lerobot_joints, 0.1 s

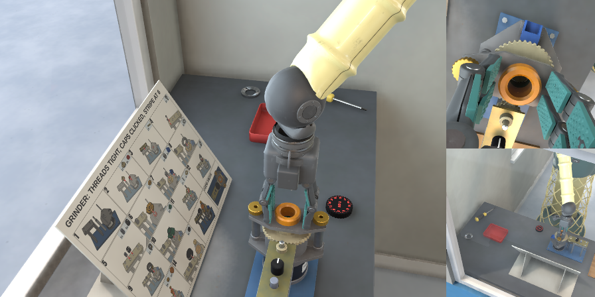R joints 128 -9 18 85 -12 -44 125, 819 21 170, 0 0 -100, -99 14 0, 54. Torso joints 732. Base. Camera 845 585 760, 11 -77 -63, -99 -10 -5
{"j1.pos": 128.5, "j2.pos": -8.9, "j3.pos": 17.5, "j4.pos": 84.9, "j5.pos": -12.4, "j6.pos": -44.2, "j7.pos": 125.0, "grip.pos": 48, "t1.pos": 732.2, "forward.pos": 0.0, "left.pos": 0.0, "turn_left.pos": 0.0}

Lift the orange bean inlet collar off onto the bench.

{"j1.pos": 128.5, "j2.pos": -8.8, "j3.pos": 17.5, "j4.pos": 84.9, "j5.pos": -12.4, "j6.pos": -44.1, "j7.pos": 125.0, "grip.pos": 13, "t1.pos": 732.2, "forward.pos": 0.0, "left.pos": 0.0, "turn_left.pos": 0.0}
